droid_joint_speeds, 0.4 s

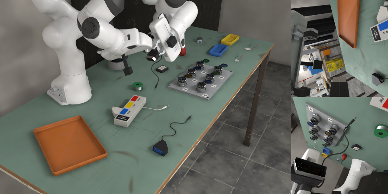R joints 14 -35 -29 164 41 65 27, 369 -294 1145, 0 80 -59, -86 -30 -41, 79. L joints 48 15 7 119 106 35 -51, 408 -206 1134, -5 -90 -43, 21 41 -89, 20. Camera 1097 -1202 1659, -51 68 -53, 80 60 0

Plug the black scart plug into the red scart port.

[0.04, -0.01, 0.03, -0.05, -0.65, 0.13, -0.77, 0.01, -0.12, -0.05, 0.01, 0.13, 0.40, 0.20, 0.31, 1.00]
